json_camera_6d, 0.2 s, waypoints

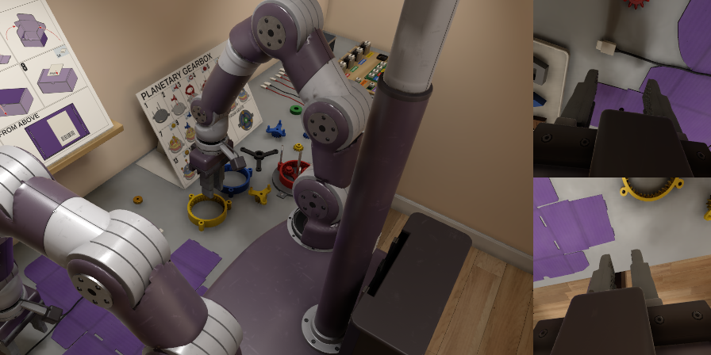R -125 24 1076, -6 74 67, 58 -52 63, 23. L -466 317 905, -8 73 68, 39 -60 70, 56. Base. Camera 948, 7 -74 -67
{"right": {"position": [-0.125, 0.024, 1.076], "rotation": [-0.809, -0.430, 0.401, 0.585, -0.517, 0.625], "gripper": 0.023}, "left": {"position": [-0.466, 0.317, 0.905], "rotation": [-0.917, -0.322, 0.235, 0.391, -0.602, 0.696], "gripper": 0.056}, "base": [0.000, 0.000, 0.000]}

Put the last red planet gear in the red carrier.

{"right": {"position": [-0.125, 0.024, 1.077], "rotation": [-0.810, -0.429, 0.400, 0.583, -0.521, 0.623], "gripper": 0.023}, "left": {"position": [-0.526, 0.293, 0.924], "rotation": [-0.844, -0.536, 0.019, 0.395, -0.598, 0.697], "gripper": 0.056}, "base": [0.000, 0.000, 0.000]}
